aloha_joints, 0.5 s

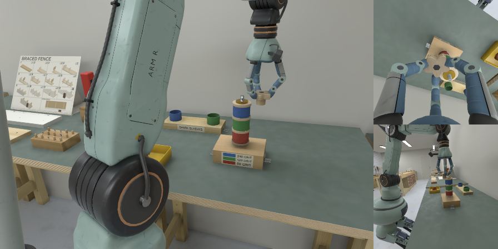R joints 23 8 88 4 74 -108, 427 -173 242, -1 -1 -100, 9 100 -1, 35, tips 0 -23 146, 23 13 146, -23 12 146. Torso joints 167. Base. Camera -312 -226 458, 86 33 -40, 34 -94 -5
[0.400, 0.145, 1.536, 0.069, 1.289, -1.890, 0.24, 0.000, -0.023, 0.146, 0.023, 0.013, 0.146, -0.023, 0.012, 0.146, 0.167, 0.000, 0.000, 0.000]

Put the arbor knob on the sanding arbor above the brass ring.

[0.258, 0.186, 1.397, 0.047, 1.390, -1.829, 0.14, 0.000, -0.008, 0.140, 0.003, 0.002, 0.136, -0.002, 0.003, 0.137, 0.167, 0.000, 0.000, 0.000]
